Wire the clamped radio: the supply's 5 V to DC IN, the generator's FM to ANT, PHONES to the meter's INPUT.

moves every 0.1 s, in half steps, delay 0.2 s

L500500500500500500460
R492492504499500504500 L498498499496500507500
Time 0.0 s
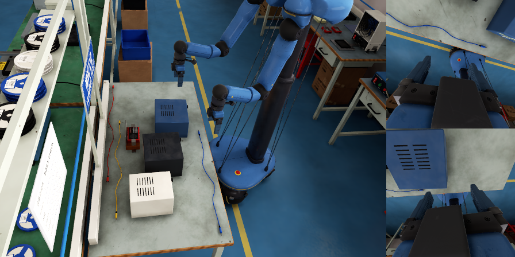C543 R500773642500600500474500596094e565735684 L552779552500600500474500596094e615746595

R476478511498500511500 L495494497490498515500
R462464518493500517500 L489474491482496527500
R447452525492500523500 L481442485475492541500
R440448529494500527500 L475414481475488548500
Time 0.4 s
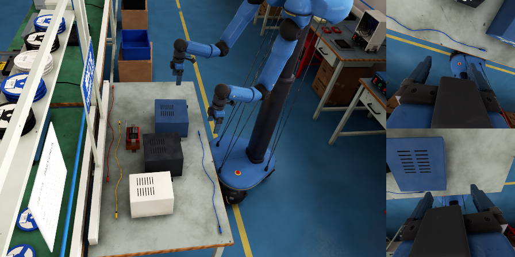C543 R496770643495600498474500596094e565735685 L551778552492600495473503596083e618747596

R439446527493500529500 L474394478479488549500
R443450524494500527500 L473384475483488547500
R451458520494500523500 L472382474484488545500
R461468515496500517500 L474390478488488540500
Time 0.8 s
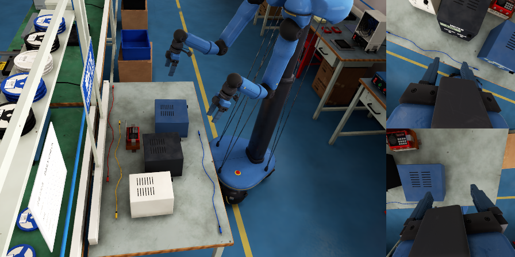C543 R483758650474596492474501596094e563735688 L546758547459588476462508592054e625748601

R473476511497500512500 L479404481491490535500
R486486507 L484422484493494529500
R498496503501500503500 L486438488494496523500
L491456492496496517500
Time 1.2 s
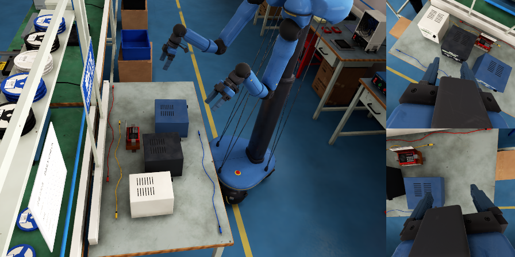C543 R475751653463592489473500596094e561734690 L541735542438570464453503588054e624748599

L496476495498498511500
R500498500 L498490499
hold
L500498500
